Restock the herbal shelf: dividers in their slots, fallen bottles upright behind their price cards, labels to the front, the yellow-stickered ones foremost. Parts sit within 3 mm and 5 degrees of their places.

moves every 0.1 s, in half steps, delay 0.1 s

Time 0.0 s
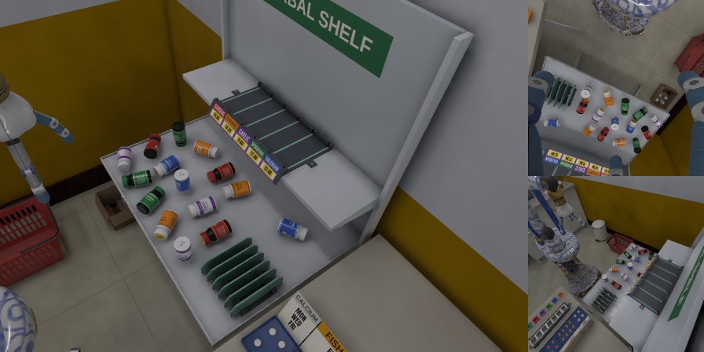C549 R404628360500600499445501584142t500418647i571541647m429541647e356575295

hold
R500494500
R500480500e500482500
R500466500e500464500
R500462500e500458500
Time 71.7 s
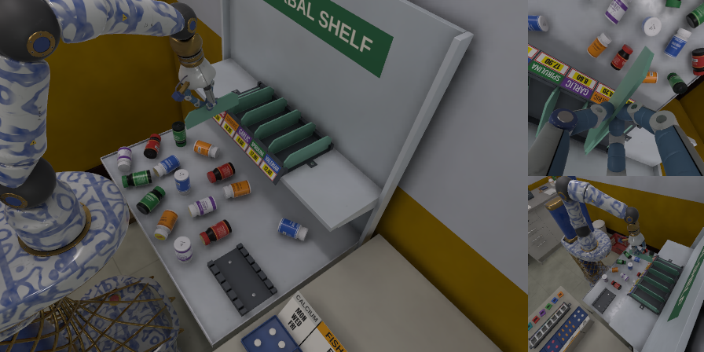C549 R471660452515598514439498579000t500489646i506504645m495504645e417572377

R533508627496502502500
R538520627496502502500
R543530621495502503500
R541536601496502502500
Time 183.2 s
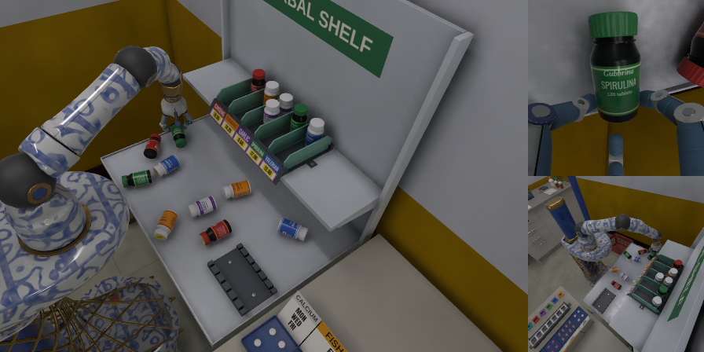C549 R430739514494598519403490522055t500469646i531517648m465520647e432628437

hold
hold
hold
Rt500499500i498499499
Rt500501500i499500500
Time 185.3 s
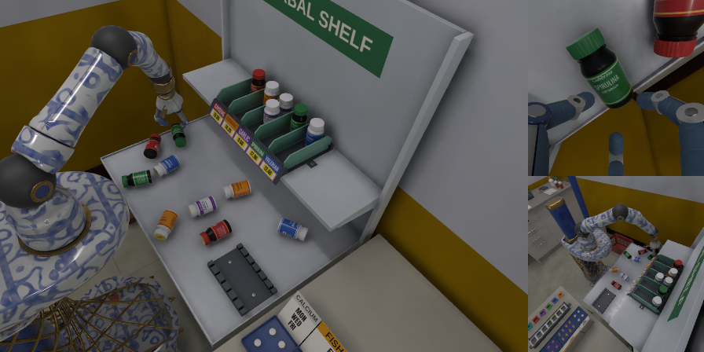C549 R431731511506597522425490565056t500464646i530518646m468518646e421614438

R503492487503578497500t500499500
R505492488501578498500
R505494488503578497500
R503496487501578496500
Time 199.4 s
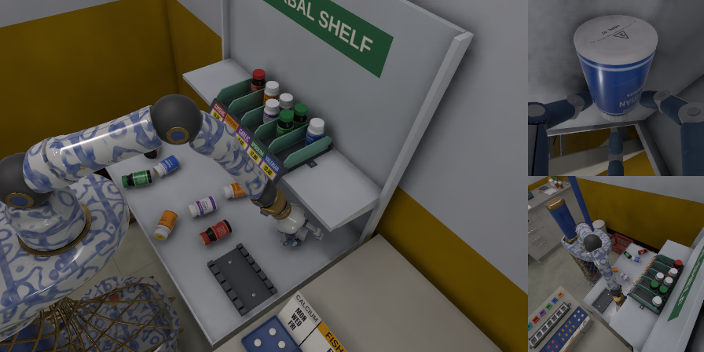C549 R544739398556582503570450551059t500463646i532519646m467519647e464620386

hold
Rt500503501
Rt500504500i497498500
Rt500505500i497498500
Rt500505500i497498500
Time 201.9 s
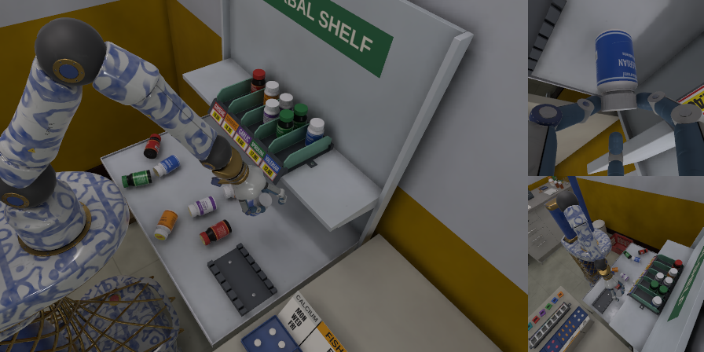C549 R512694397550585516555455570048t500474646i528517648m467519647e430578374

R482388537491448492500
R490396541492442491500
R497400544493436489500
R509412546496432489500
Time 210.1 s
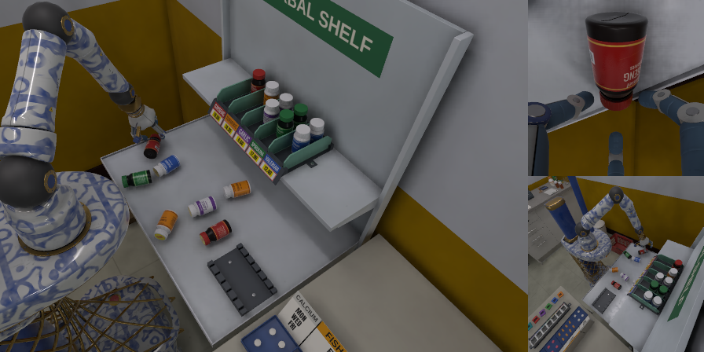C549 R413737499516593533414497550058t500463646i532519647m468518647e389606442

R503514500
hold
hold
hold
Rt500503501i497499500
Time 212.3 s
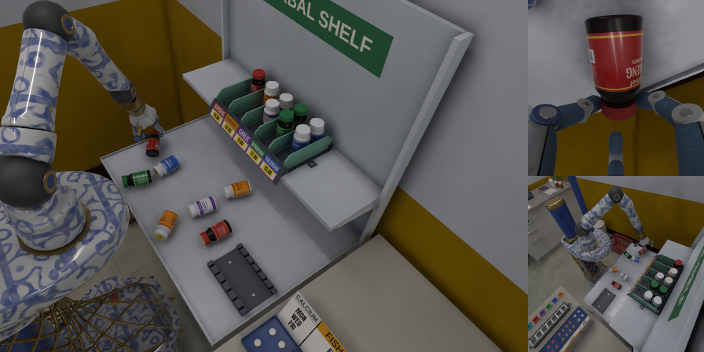C549 R415732499516593533414497551048t500474647i529516648m468518647e391603440

R561390467505496507500
R566388464505496507500
R569388463505496507500
R569390463505496507500e558450395
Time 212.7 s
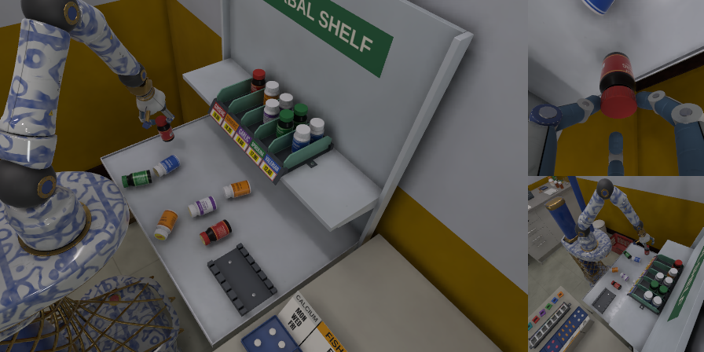C549 R426709492511592538413491548048t500474647i529516648m468518647e406586421

R570390465506494508500e544458396
R572390466506494508500
R575388466506496508500
R576390467506496508500
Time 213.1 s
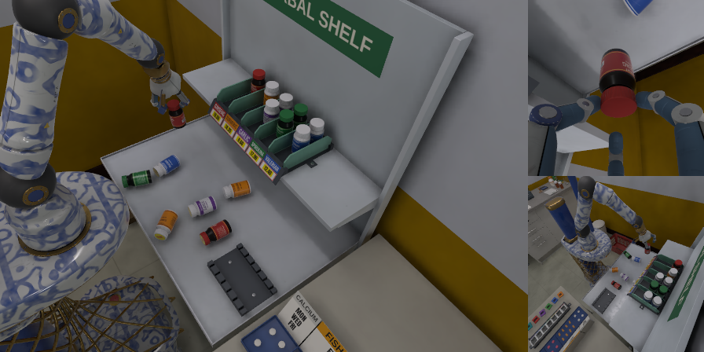C549 R441685484506590542412485544048t500474647i529516648m468518647e415576398

R578394471506496508500
R586398477508496509500
R591406487508494509500
R600424507508494509500
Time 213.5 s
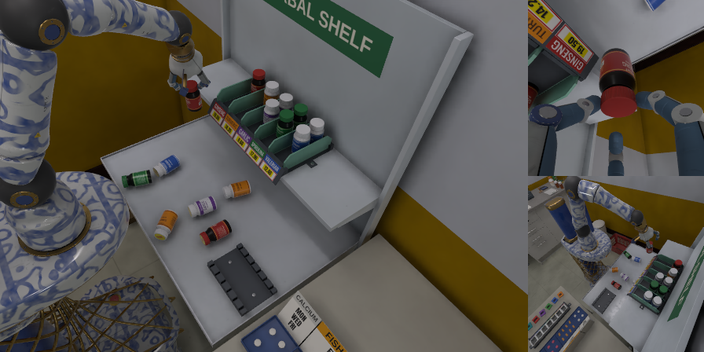C549 R459661477499588547412477541048t500474647i529516648m468518647e417573386

R607444528508496509500
R601474544508498506500
R588498551506498505500
R558510543505498504500
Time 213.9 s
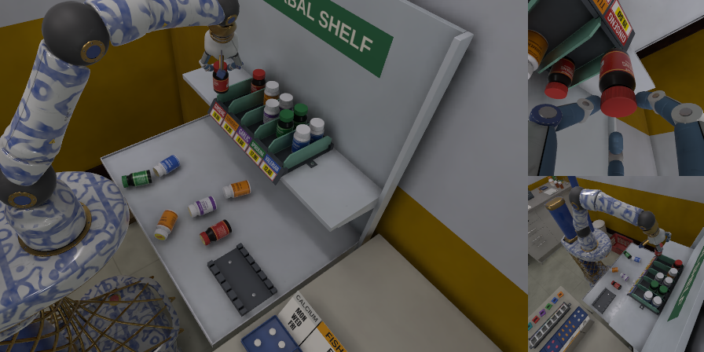C549 R481649482492585551412470537048t500474647i529516648m468518647e432582389

R534514528
R514508511
hold
hold
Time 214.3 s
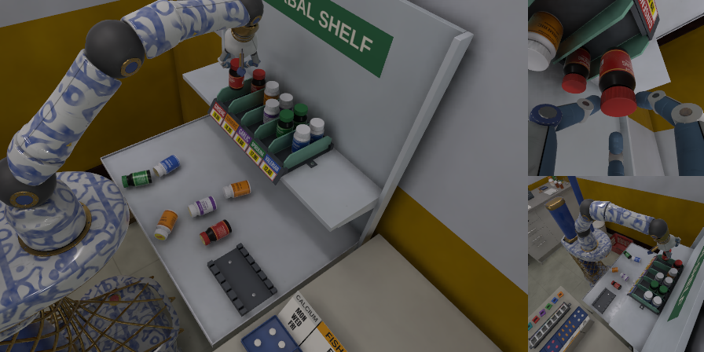C549 R490651488490584553412467535048t500474647i529516648m468518647e441590395

hold
R506508502496500499500
R516520505490500497500
R521538515485500496500
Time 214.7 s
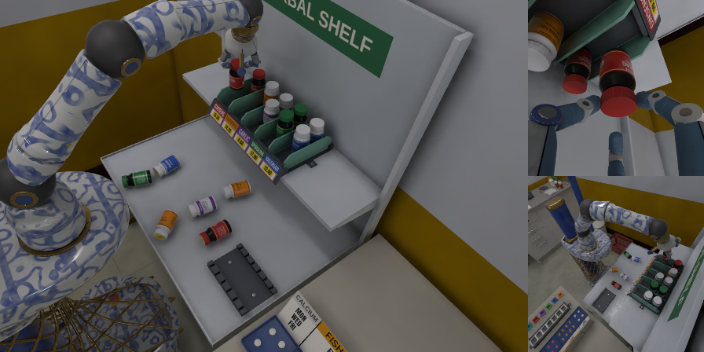C549 R490652488490585552412468536048t500474647i529516648m468518647e441591396

R522552523484500495500
R518554525485500496500
R515544520493500496500
R508530509497500497500
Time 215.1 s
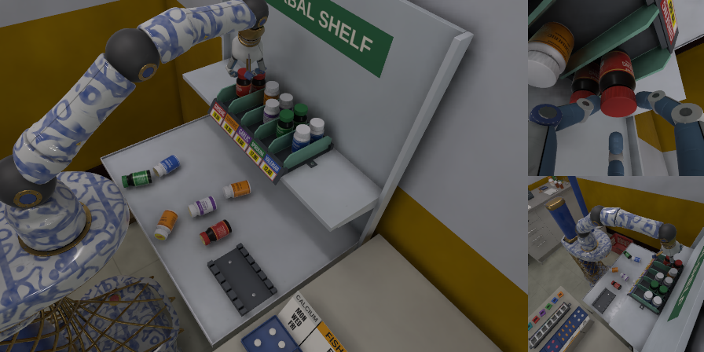C549 R495662492493591542411475539048t500474647i529516648m468518647e445600406

R504518501
R500508500
hold
hold
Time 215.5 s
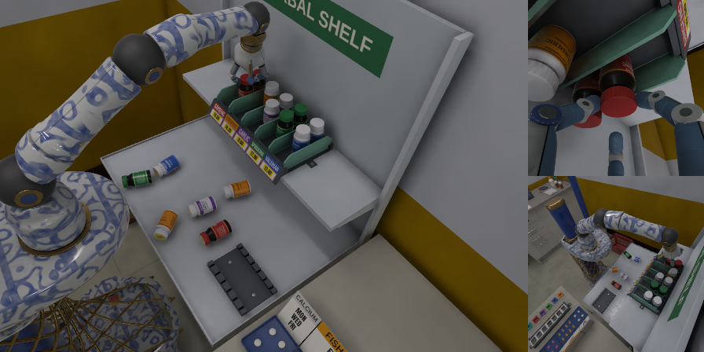C549 R496667493493591540411476539048t500474647i529516648m468518647e446603408

hold
hold
Rt500499500i497499499
Rt500501500i499500500
R500500500t500499500i501500500m499501500
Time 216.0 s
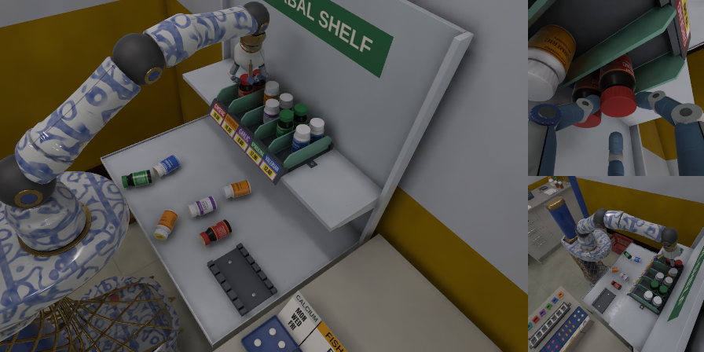C549 R496667493494591540411476539049t500472647i528516648m468518647e446603408

Rt500499500i502501500m498501500
Rt500498500i503501500m497502500
Rt500497500i503501500m497502500
Rt500491500i504502499m496502500
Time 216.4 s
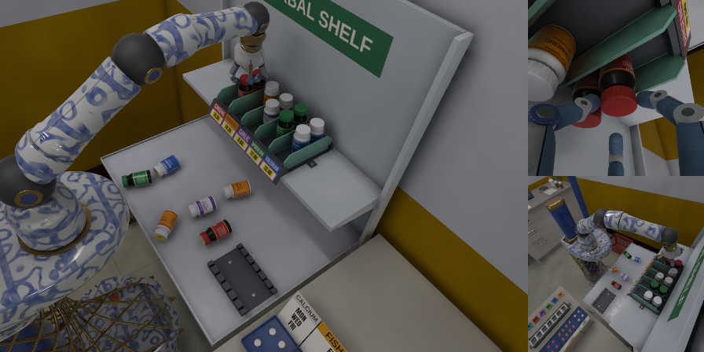C549 R496667493494591540411476539054t500471647i531517648m466520647e446603408

Ri502501499m498501500
Ri500501499m501500500
R498498499m502499500
R498488496m503498500
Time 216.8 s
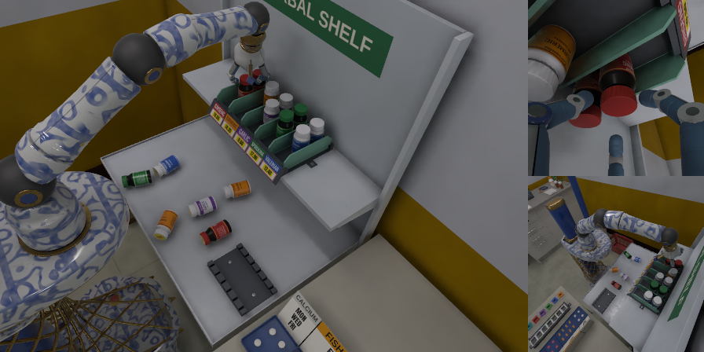C549 R496667493493591540411476539062t500463647i533519647m464521647e446603408

R499478492500502500500m503498500
R491478480500514500500m503498500
R481484466501528498500
R469492449503546497500
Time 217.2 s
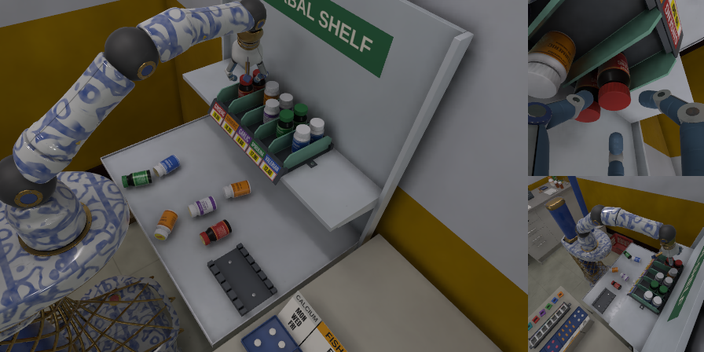C549 R495663490497591541414477546059t500462647i532519647m467519647e443598405

R458500437503560497500
R455508432500568497500
R455518432500574497500
R455524435498574496500
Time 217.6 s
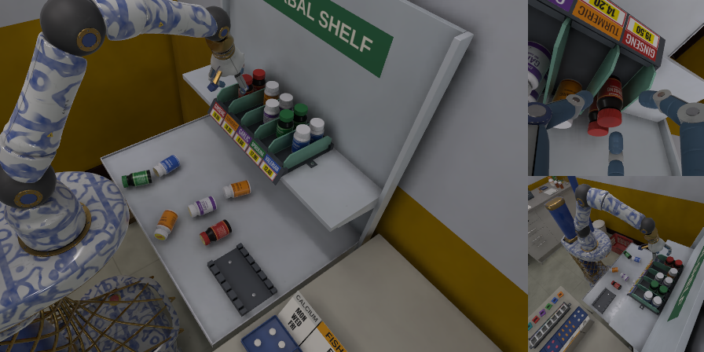C549 R486664476519590539444477579059t500462647i532519647m468518647e426580395

R458528435497576497500
R463532441497576497500
R466538444494578498500
R469542446494576498500
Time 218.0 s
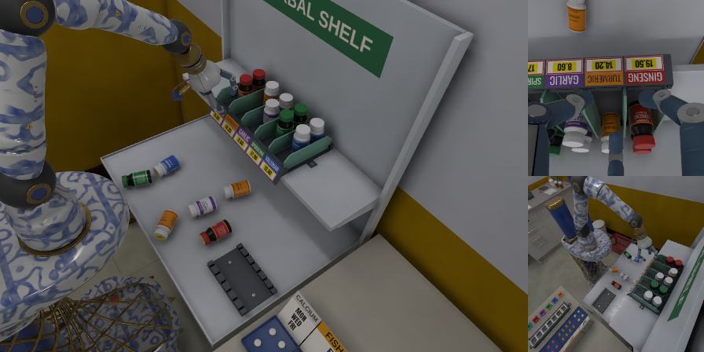C549 R478670462540589522496478597059t500462647i532519647m468518647e408573395

R472544449494578498500
R475548451493578499500
R478550454493578499500
R480550455493578499500e488532568
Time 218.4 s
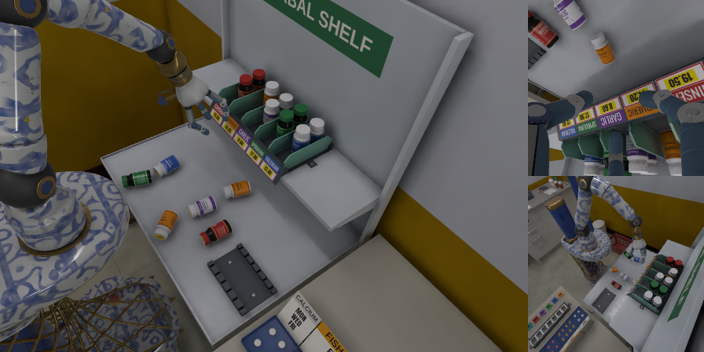C549 R472680450545589493551480584059t500462647i532519647m468518647e401574404

R480550458493578499500e495538566
R482550459494580501500e509542562
R485550459496578502500e517542555
R486550457496578502500
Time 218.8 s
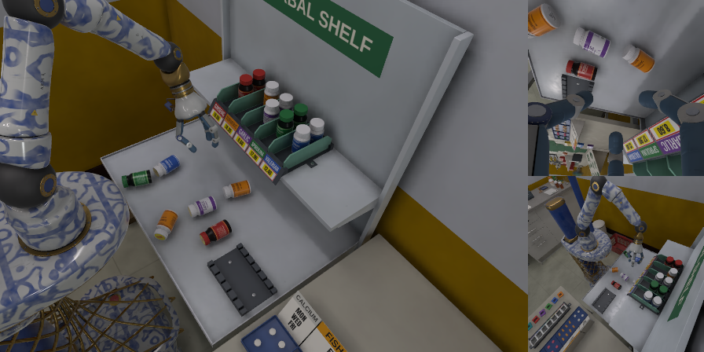C549 R467691440533588466590483540059t500462647i532519647m468518647e401582417

R487550459495578503500
R489550463497578503500
R489550463497578503500
R491548464499578504500
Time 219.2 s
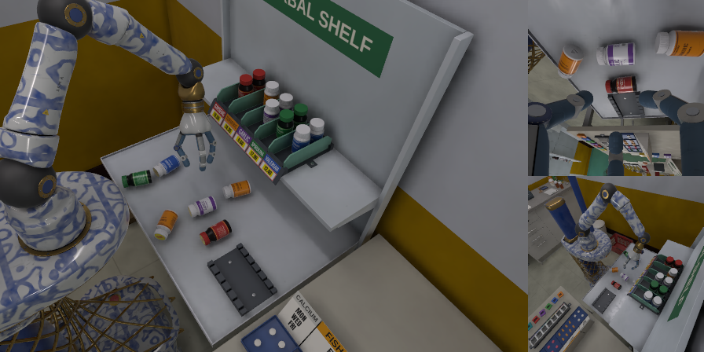C549 R464702430505587451597484482059t500462647i532519647m468518647e408592427

R494548464499578504500
R495548465499578504500
R495546468502576504500
R495546468502578504500
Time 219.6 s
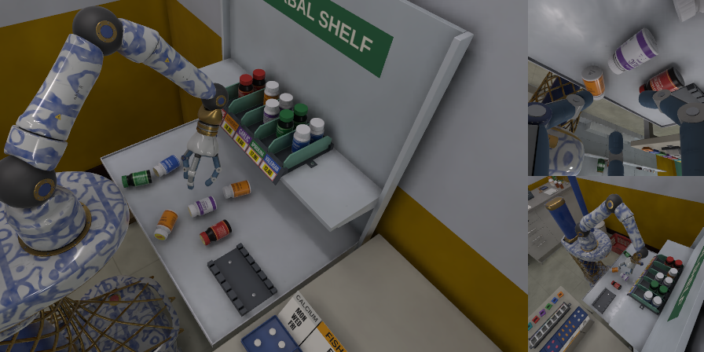C549 R461713423474586456570486430059t500462647i532519647m468518647e420602430

R497546469502578504500
R499542473502570504500
R499536476502560504500
R498524483502542501500
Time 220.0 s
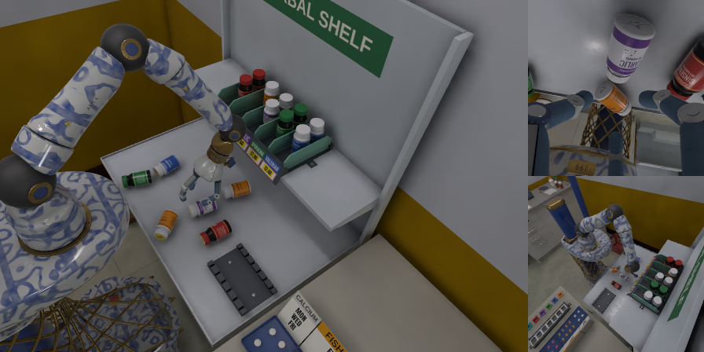C549 R459723417453585478522487403059t500462647i532519647m468518647e433608426

R500514490500526500500
R500506497500512500500
hold
hold
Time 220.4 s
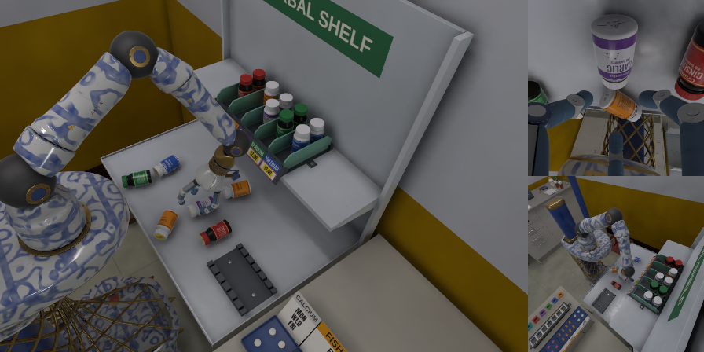C549 R459726416449585487505488401059t500462647i532519647m468518647e438610424

hold
R491510498
R484524497
R481542498501500498500
R480554499
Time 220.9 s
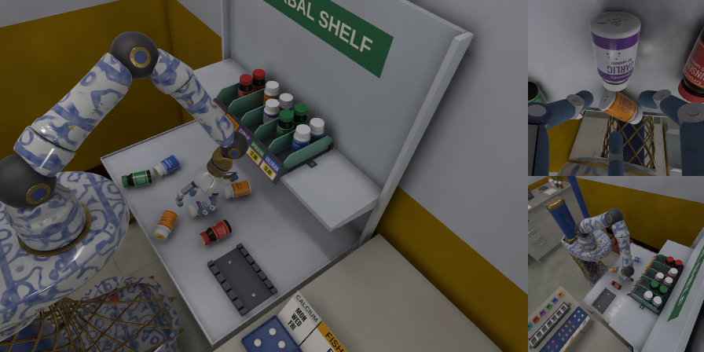C549 R457728415449585487505488401059t500462647i532519647m468518647e438611424

R486548501
R495532503
R499516502
hold
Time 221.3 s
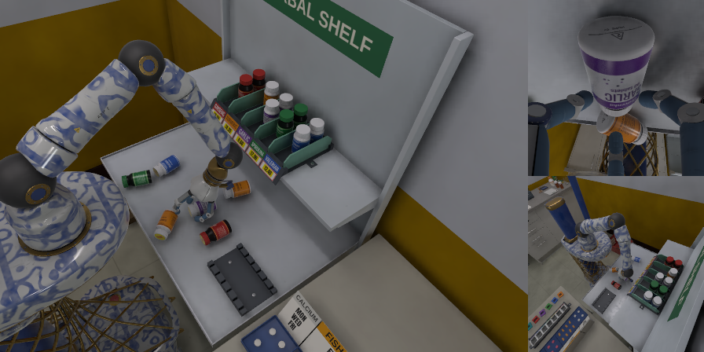C549 R454738416450585487505488401059t500462647i532519647m468518647e441617426

hold
hold
Rt500504500i498499500
hold
Rt500504500
